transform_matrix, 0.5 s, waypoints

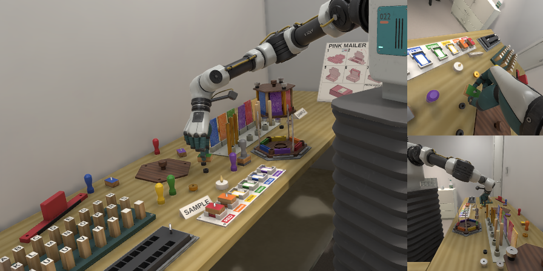R 377 -438 73, 0 -1 -100, 65 76 -1, 11, tips 15 28 124, 16 65 126, 7 45 63, -10 42 56, -22 42 51. Base. Camera 871 681 546, -38 -87 -32, -90 43 -10
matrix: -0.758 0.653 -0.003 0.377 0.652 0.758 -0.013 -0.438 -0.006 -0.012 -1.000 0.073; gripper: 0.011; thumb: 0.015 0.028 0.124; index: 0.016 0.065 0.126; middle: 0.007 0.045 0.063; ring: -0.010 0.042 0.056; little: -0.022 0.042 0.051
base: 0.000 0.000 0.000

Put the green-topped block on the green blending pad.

matrix: -0.548 0.837 -0.005 0.333 0.837 0.548 -0.003 -0.304 0.000 -0.006 -1.000 0.082; gripper: 0.000; thumb: 0.017 0.049 0.118; index: 0.018 0.045 0.119; ring: -0.011 0.042 0.056; little: -0.022 0.042 0.050
